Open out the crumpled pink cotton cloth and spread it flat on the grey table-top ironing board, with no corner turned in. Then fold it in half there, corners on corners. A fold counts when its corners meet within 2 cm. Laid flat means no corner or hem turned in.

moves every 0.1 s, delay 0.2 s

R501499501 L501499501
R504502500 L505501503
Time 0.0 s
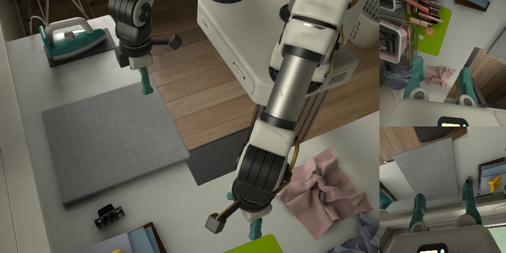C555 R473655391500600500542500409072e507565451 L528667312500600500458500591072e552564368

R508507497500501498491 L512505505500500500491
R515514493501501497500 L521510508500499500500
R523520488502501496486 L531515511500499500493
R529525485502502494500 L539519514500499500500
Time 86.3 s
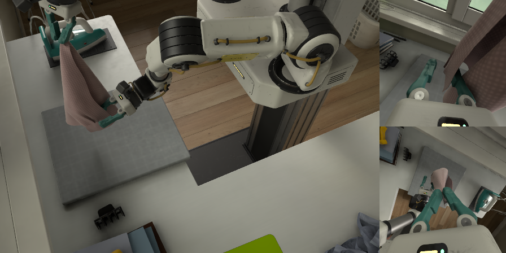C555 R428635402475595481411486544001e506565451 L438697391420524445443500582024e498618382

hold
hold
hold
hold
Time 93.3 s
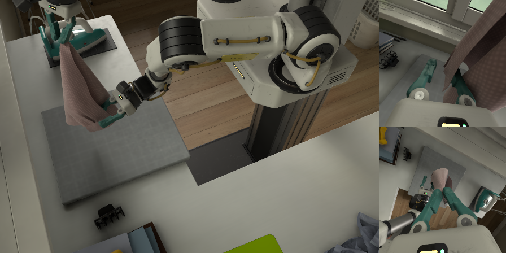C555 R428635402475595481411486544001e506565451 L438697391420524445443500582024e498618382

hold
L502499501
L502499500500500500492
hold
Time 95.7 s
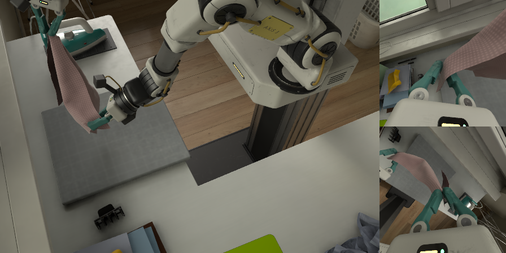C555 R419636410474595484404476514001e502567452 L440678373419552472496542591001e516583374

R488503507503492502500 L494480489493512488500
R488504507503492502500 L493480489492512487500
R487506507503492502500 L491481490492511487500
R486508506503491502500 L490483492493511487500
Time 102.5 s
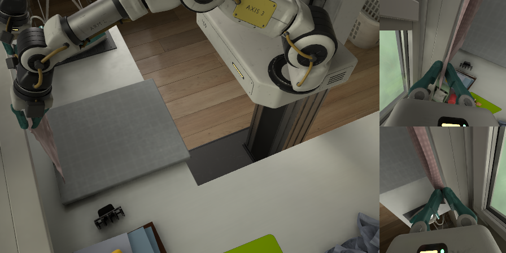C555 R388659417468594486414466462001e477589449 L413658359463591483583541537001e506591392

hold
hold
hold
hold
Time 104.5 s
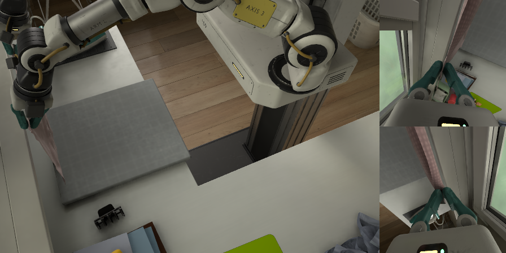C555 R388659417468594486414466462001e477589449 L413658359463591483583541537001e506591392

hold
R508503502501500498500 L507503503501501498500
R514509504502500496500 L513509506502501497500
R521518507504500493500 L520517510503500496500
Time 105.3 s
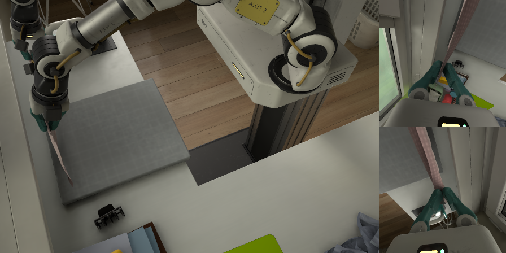C555 R397668420480598492411478461001e478588448 L422667363470594487586533538001e507589394

R530536512503500491500 L530537512503500494500e498503504
R530535513502500493500 L530537513503501495500e497504502
R530535513502500495500 L530536513503500495500
R531535513502500497500 L531535513502500494500
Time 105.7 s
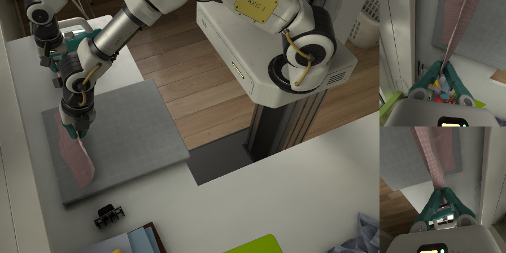C555 R409684425494600497409493460001e477590447 L434683369478597490589524539001e507588396

R530533512501500498500 L531534512502500494500
R531533512501500498500 L531535513503500495500
R531533513501500498500 L532534513503500495500
R532532514 L533533514502500495500
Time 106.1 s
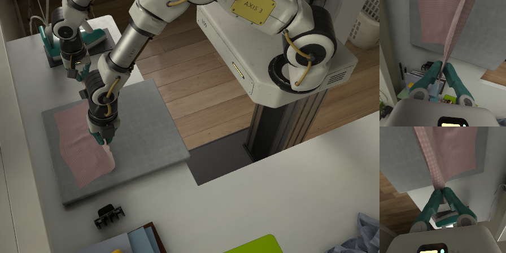C555 R422700431498600499408498460001e476591446 L447699374486599494590516540001e506590397

R533531514 L533532515502500496500
R534530515 L534531515502500496500
R535528515 L535529514502500496500
R535526515 L537527515502500496500
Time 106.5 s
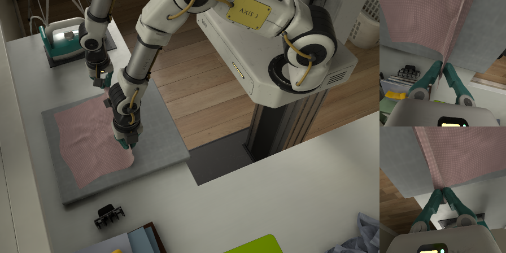C555 R435714437499600500408500460001e475594446 L460713381492600497591508540001e504594396

R537525515 L538526516502500496500
R532521514 L534523514501500497500
R526519511 L527520511501500498500
R514518506 L515518506501500498500
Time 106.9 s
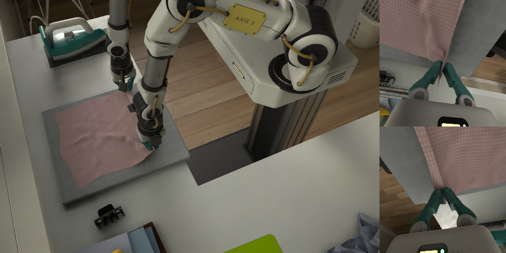C555 R450726443499600500408500460001e472597448 L476726387498600500592502540001e502599395

R504516502 L504516502
R500509499 L500509500
hold
hold
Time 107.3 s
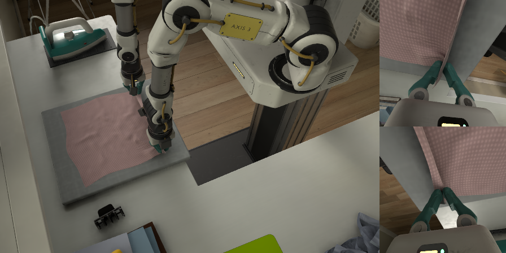C555 R455733446500600500408500460001e468603449 L481733389500600500592500540001e500605394

L501499500
hold
hold
hold
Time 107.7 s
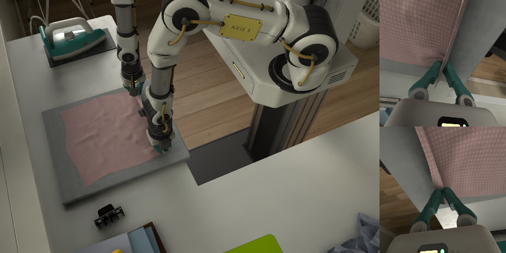C555 R455733445500600500408500460001e468604449 L481733389500600500592500540001e499605394

hold
hold
hold
hold
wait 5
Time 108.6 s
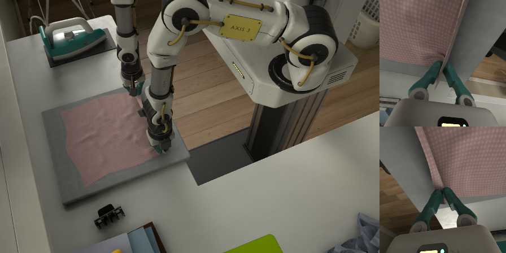C555 R455733445500600500408500460001e468604449 L481733389500600500592500540001e499605394

hold
hold
hold
hold
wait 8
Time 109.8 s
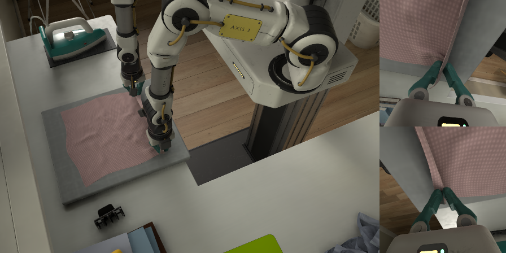C555 R455733445500600500408500460001e468604449 L481733389500600500592500540001e499605394

R501502500
R501505501500500499510 L501499500500500500511
R502504501 L502499500
R503501501500500500522 L504499501500500500523
R504499502 L505499501
R505500502500500500515 L505498502500500501525
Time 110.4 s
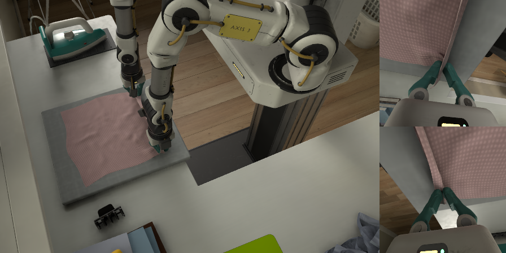C555 R455735446501600500408500460003e468605450 L481733389500600500592500540001e499605394

R506500502 L507497503
R506500503 L509497504500500500500
R505500503 L510498504
R505500503 L511499504
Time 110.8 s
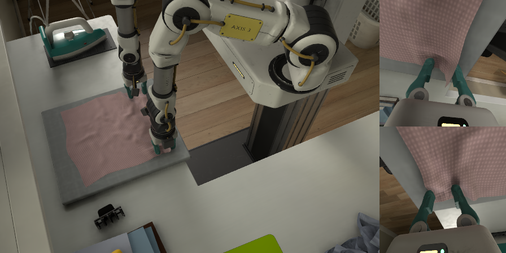C555 R456734446500600500408500460033e468605450 L483733390499600500592500540033e500604394

R505500503 L510500504
R504500503 L510501504
R503499503 L509501504
R502497502 L508500503
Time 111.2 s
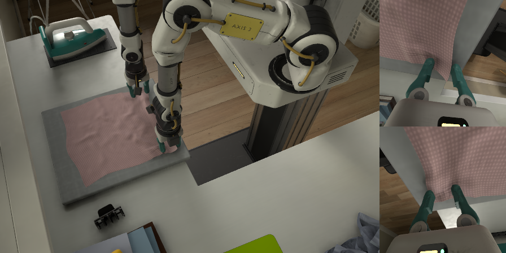C555 R458734447500600500408500460033e468605451 L487733392500600500592500540033e500603394

R501492501 L505496501
R501488500 L501491500
R502489500 L498490499
R501490500 L495491497
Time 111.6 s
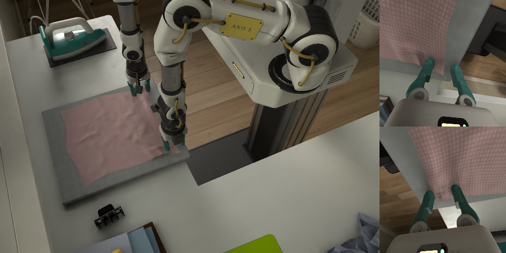C555 R459733448500600500408500460033e468603451 L490733393500600500592500540033e500603393

R501490500 L491490496
R500488500 L488488495
R501489500 L490489495
R501492500 L493492497
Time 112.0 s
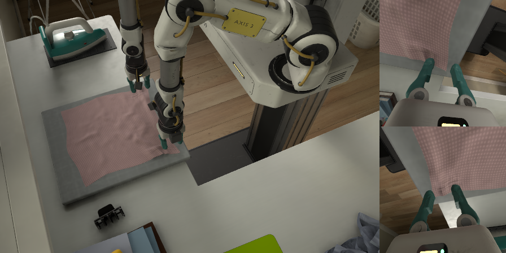C555 R459729448500600500408500460033e469599452 L487728392500600500592500540033e502599394

R501496500 L497495499
R500498500
hold
hold
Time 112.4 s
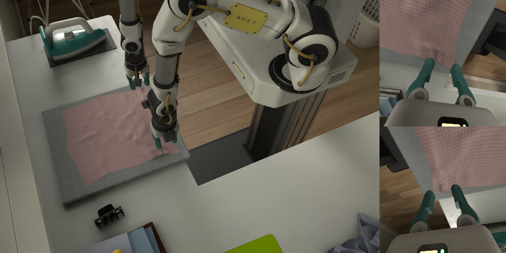C555 R459725448500600500408500460033e471596452 L484725391500600500592500540033e503597395

hold
R501501501500502501500 L501502500500498500500
R501503502500503501500 L501504500500496500500
R501505502500503500500 L502505501500495500500
R501505502500504500500 L502504501500495500500
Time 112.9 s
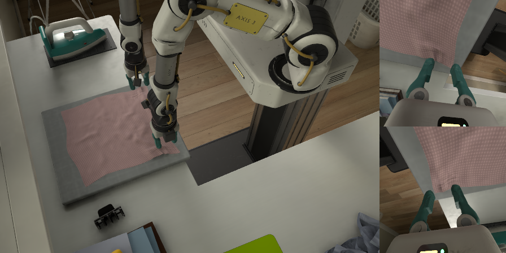C555 R459725448500600500408500461033e471596452 L484725391500600500591500541033e502597395

R501504503500504500500 L502504501500495500500
R501504503500503500500 L502505501500495500500
R501504503500503500500 L502505501500495500500
R501504502500504500500 L502504501500495500500
